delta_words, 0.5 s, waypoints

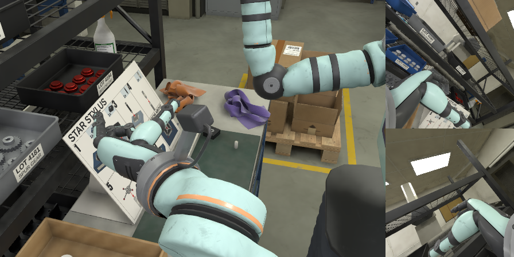R -60 139 922, -94 0 -34, -32 -36 88, 60, tips 13 -10 103, 13 87 104, 5 36 62. L -76 250 377, 5 -2 100, 98 -20 -5, 60, tips 13 10 103, 13 -87 104, 5 -37 62. Base. Camera 1649, -1 59 81, 100 2 0

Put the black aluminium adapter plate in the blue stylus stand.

R left 22 down 209 away 44 tipaway 22 ccw 14 tipright 15 open 1t500500500i500502500m500500500 L right 0 tipaway 0 open 1t500500500i500498500m500500500 B501501500
